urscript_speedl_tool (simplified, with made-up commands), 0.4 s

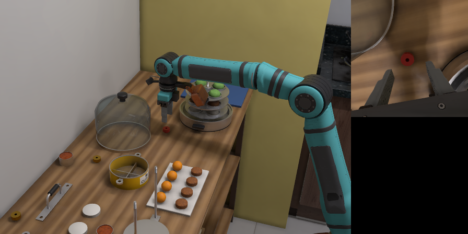R -7 942 1625, 0 100 0, 31 0 95, 57. Camera 1019, 1 50 86, 100 -3 0

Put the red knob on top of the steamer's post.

speedl(in_tool([0.001, -0.004, 0.042, 0.00, 0.00, 0.00]), a=5)
rq_move(124)
